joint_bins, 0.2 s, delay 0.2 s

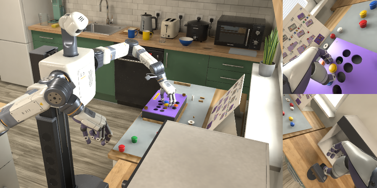R joints 98 95 -67 105 103 -84 -8, 421 -480 317, 0 0 -100, 94 35 0, 35, tips 15 22 124, 23 72 126, 6 72 125, -10 41 66, -21 39 60. L joints 85 74 -94 118 70 -48 24, 511 280 92, 1 0 -100, -90 44 0, 37, tips 15 -20 124, 24 -72 125, 7 -73 125, -10 -41 58, -22 -41 52. Torso joints 702. Camera 795 -1181 897, -26 85 -45, 95 30 2

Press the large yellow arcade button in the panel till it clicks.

128 128 128 128 128 128 128 94 128 128 128 128 128 128 128 128 128 128 128 128 128 128 128 125 127 130 127 118 141 135 103 128 128 128 128 128 128 128 128 128 128 128 129 129 129 132 128
